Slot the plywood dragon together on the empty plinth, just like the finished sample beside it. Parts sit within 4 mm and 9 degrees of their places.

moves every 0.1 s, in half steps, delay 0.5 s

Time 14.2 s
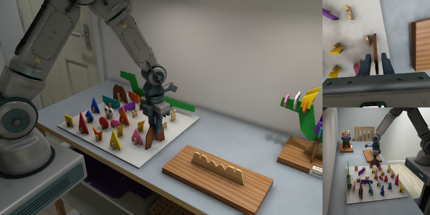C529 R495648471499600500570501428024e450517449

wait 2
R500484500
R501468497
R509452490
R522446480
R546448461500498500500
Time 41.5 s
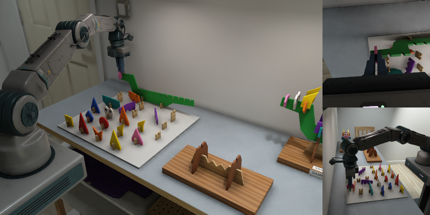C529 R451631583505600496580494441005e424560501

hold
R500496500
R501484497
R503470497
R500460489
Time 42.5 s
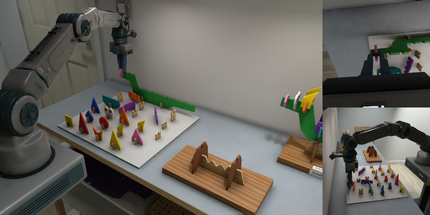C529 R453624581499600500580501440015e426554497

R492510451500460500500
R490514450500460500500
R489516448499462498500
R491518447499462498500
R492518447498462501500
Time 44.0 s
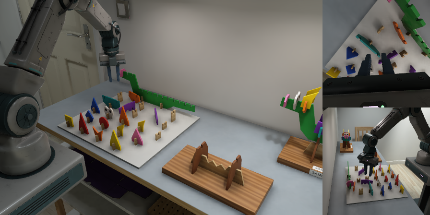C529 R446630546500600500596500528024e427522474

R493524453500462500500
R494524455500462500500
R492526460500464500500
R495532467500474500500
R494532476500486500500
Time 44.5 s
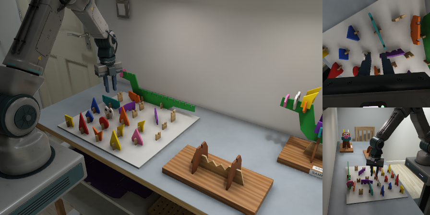C529 R444636532500600499581501559024e430518468

R497522488
hold
hold
hold
R499508498
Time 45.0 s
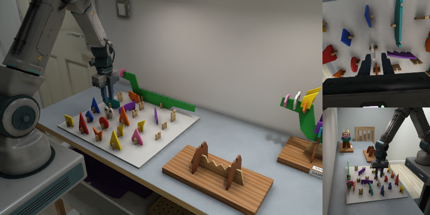C529 R442643522500600500560500580024e432518466

R497518499
R497528499
R500532500
R499528498
R500520500
R500512500
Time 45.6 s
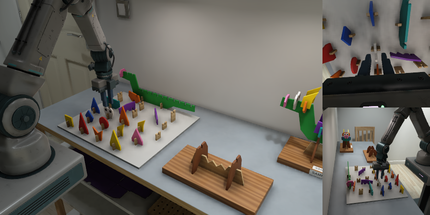C529 R442646521500600500560500580024e433519467

hold
hold
R500498500500500500476
hold
hold
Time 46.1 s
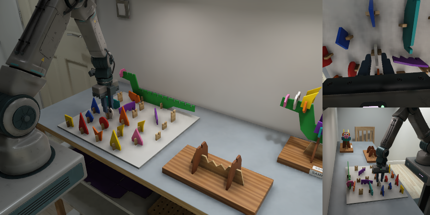C529 R442652521500600500560500580024e434522471

hold
hold
hold
R500484500e489490494
R500468500
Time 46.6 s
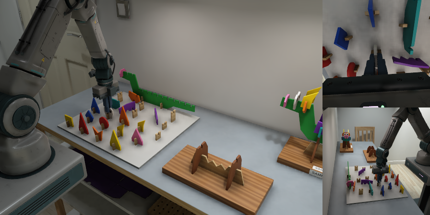C529 R442653521500600500560500580005e434522471

R499454498
R499452498
R500448500
R501448502
R503452507500504500500
R504456516500510500500
R507464527500520500500
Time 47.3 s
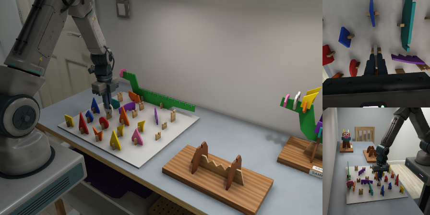C529 R442646521500600500560500580005e431518466

R510470535500532500500
R513476540500538500500
R514478544500538500500
R515478546500538500500
R513480547500540500500
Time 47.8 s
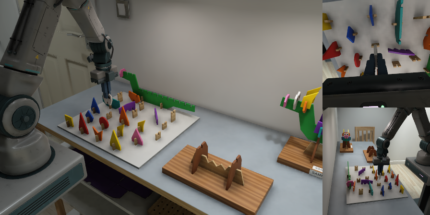C529 R442634523500600500564500577005e429514462

R513480547500540500500
R513478547500538500500
R516478548502538499500
R516478548502538499500
R514480548500538500500
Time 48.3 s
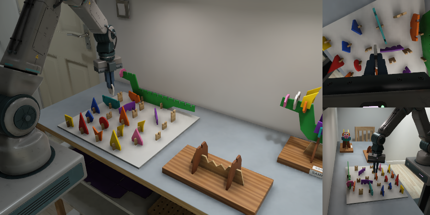C529 R446628534500600499585501552005e428517467

R515480550500538500500
R517482549500538500500
R516480548502538499500
R516482548502540499500
R514484548500540500500
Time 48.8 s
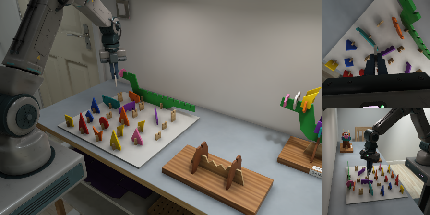C529 R449622546500600500598500520005e427522473

R513486547501538502500
R515488546500538500500
R514490544500538500500
R512494543500538500500
R511498541502538499500
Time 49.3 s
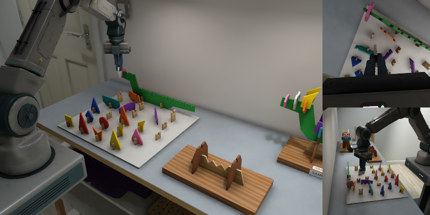C529 R453617559500600500599500486005e426530482

R511504537502536499500
R511516530500526500500
R509524522500514500500
R505516511
hold
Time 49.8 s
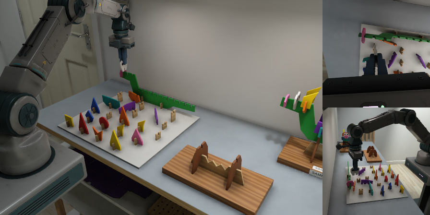C529 R457615571499600499589500454005e427541490

R500498500
R500500500
R500502500
R500506500
R498512501
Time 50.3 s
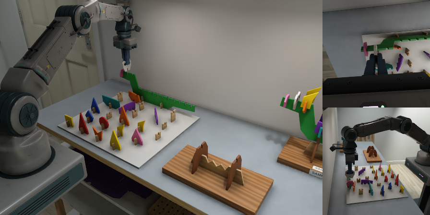C529 R459618576500600500580500440005e428548494

R498516501
R498516501
R497514503497500497500
R492512506495500493500
R489512509494500492500
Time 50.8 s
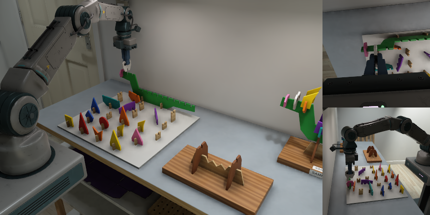C529 R459619576500600500580500440005e428549495

R490512507494500492500
R495512504496500495500
R498514501
R502512499
hold
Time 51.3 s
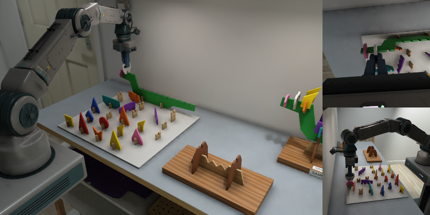C529 R457623577502600498580497440005e426552497

hold
hold
R500504500
R500506500
R502512499498500501500
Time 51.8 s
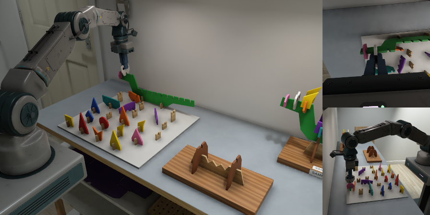C529 R456625578505600495580493440005e425554498

R502516499
R502520499
R501520497
R503522497
R504520498
R502514499
hold
